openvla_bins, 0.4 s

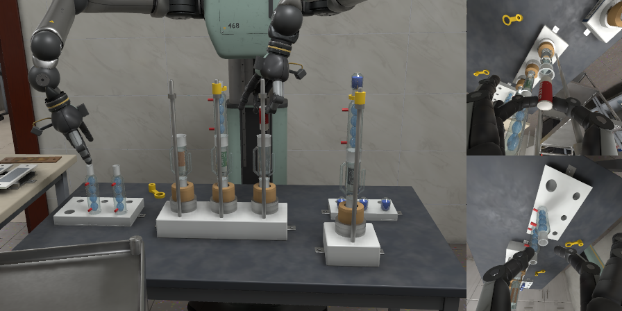R -400 0 1392, 35 85 39, -31 -29 91, 31, tips 0 -25 145, 23 102 129, 0 24 147, -23 103 129. L 74 -108 1286, -24 95 18, 41 27 -87, 17, tips 0 19 128, 23 -78 145, 0 -15 130, -23 -77 145. Base. Camera 611, -3 -95 -31

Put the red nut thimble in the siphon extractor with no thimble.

129 128 128 128 128 128 63 128 128 128 128 128 128 128 128 128 128 128 128 128 128 128 128 128 128 3 128 128 128 128 128 128 128 128 128 128 128 128 128 128 128
